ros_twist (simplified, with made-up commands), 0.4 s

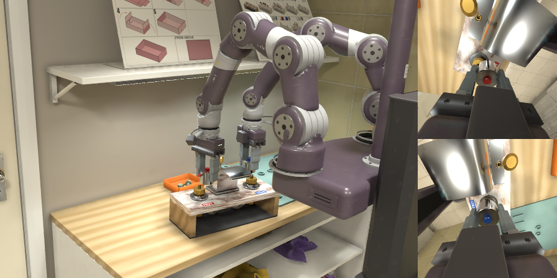R 387 1 181, -1 0 -100, 99 -16 -1, 46. L 399 174 177, -2 0 -100, -100 -7 2, 46. Base. Camera -564 1046 686, 71 -64 -29, -66 -75 4

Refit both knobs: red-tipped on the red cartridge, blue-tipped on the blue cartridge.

right_twist: {linear: {x: 0.001, y: 0.005, z: 0.001}, angular: {x: 0.00, y: 0.00, z: 0.00}}
right_gripper: {position: 0.036}
left_twist: {linear: {x: 0.039, y: -0.026, z: 0.002}, angular: {x: 0.00, y: -0.01, z: -0.48}}
left_gripper: {position: 0.036}
cmd_vel: {linear: {x: 0.000, y: 0.000}, angular: {z: 0.000}}
